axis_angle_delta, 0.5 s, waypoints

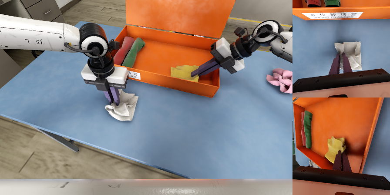R 565 -213 30, 17 55 -82, -24 -78 -57, 4. L 436 123 15, 0 0 -100, -17 -99 0, 12. Base. Head 0 55. Camera 141 0 460, 57 0 -82, 0 -100 0

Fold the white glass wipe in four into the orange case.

right position: 0.1 -0.1 0.0; rotation: -0.31 0.95 0.07 0.1; gripper: 1.9
left position: 0.0 0.0 -0.5; rotation: -0.07 0.96 -0.28 0.2; gripper: 0.6
base: 0.0 0.0 0.0
